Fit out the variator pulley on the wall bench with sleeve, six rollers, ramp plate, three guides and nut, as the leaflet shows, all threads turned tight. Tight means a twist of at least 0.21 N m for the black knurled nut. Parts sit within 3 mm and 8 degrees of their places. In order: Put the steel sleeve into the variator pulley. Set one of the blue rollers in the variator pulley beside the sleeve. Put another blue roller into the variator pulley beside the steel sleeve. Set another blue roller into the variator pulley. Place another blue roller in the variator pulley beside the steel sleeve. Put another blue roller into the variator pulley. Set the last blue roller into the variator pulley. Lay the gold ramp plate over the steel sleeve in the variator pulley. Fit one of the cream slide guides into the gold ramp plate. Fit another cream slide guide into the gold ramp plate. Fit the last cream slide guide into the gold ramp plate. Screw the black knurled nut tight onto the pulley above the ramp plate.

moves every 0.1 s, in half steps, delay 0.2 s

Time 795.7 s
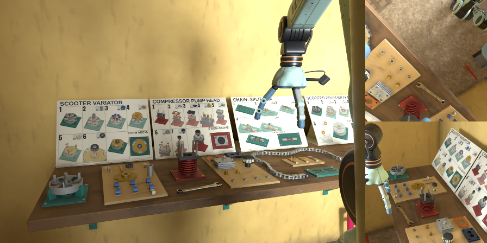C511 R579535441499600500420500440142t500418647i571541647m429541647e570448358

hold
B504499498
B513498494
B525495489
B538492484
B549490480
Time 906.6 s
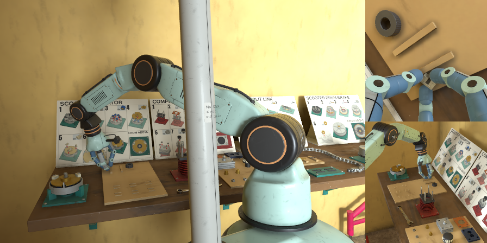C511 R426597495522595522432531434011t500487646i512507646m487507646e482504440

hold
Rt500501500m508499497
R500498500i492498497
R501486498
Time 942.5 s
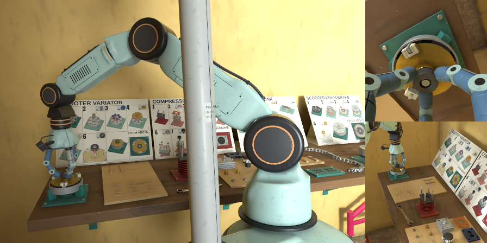C511 R408583445500600500440500580026t500479646i518510646m482510646e484483422

R500500500500612500500
R500500500500612500500
R500500500500610500500
R501500498500610500500
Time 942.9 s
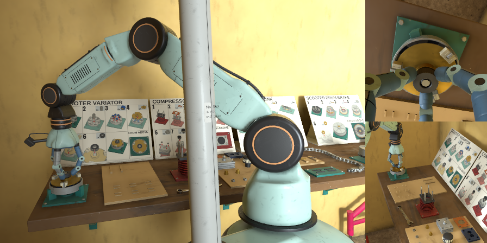C511 R409583445500600500520500598026t500479646i518510646m482510646e484483422

R501500498502610501500
R500500500502610501500
R500500500500608500500t500509496i489493495m510493495
R500500500500588500500t500503499i496498499m504498499
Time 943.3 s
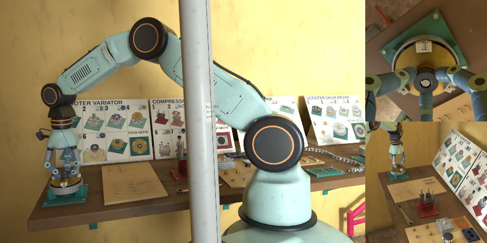C511 R409583445500600500585500552026t500479646i518510646m482510646e484483422

R500500500500560500500t500499500i501501500m499501500
R500500500500512500500t500497500i503502500m497501500
R500500500500464500500t500497500m497501500
R500500500500424500500
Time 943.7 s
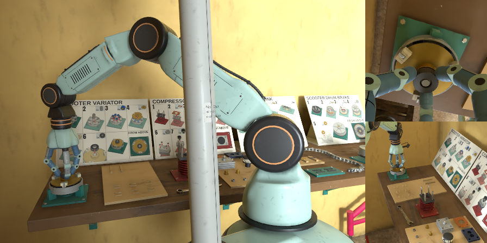C511 R409583445500600500600500500029t500477646i519511647m481511646e484483422

R500500500500400500500t500498500i502501500m498501500
R500500500500392500500i502501500m498501500
R500500500500390500500i502501500m498501500
R500500500500392500500t500499500
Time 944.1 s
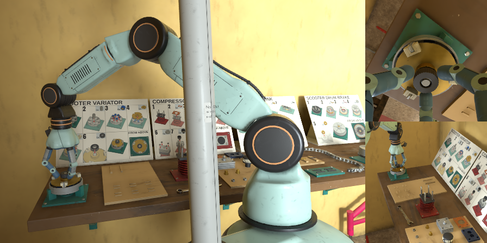C511 R409583445500600500582500557034t500474646i522513646m478512646e484483422

R500500500501390498500
R500500500501388498500
R500500500500390500500
R500500500500390500500
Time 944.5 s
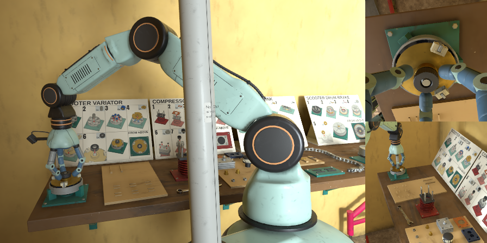C511 R409583445500600500514500599037t500473646i523513646m477513646e484483422

R500500500500390500500
R500500500501390498500
R500500500501390498500
R498500499500388500500
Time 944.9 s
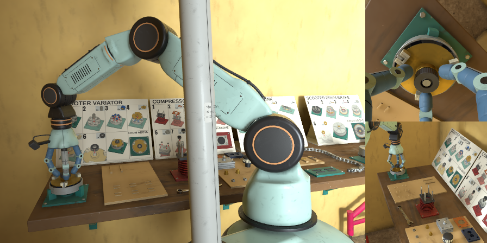C511 R409583445499600500437500577038t500473646i523513646m477513646e484483422

R500500500500388500500
R500500500501388498500
R500500500501390498500
R500500500501390498500
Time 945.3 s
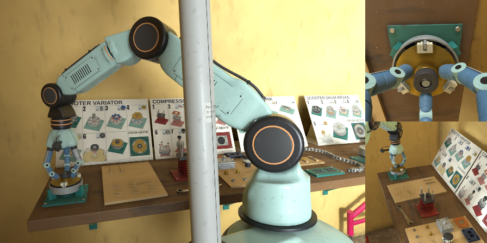C511 R409583445499600500400499504038t500473646i523513646m477513646e484483422

R500500500500388500500
R500500500500390500500
R500500500501390498500
R500500500501390498500
